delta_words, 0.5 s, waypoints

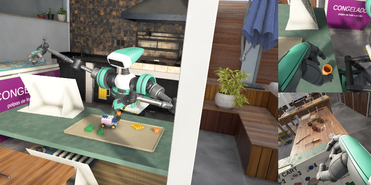R -708 229 1537, 57 57 -59, -72 1 -69, 22, tips 16 21 106, 17 73 107, 6 44 74, -10 40 66, -22 39 59. L -109 510 1476, 5 74 67, 100 1 -8, 28, tips 15 -17 124, 15 -77 125, 6 -44 74, -10 -40 66, -21 -39 60. Base. Camera 568, 2 25 97, 100 -7 0

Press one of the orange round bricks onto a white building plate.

R right 0 open 1t500500500m500500500r500500500l500500499 L left 2 down 40 away 8 tipleft 1 close 1t500500500i499500500m500500499r500500500l501500500 B500500500
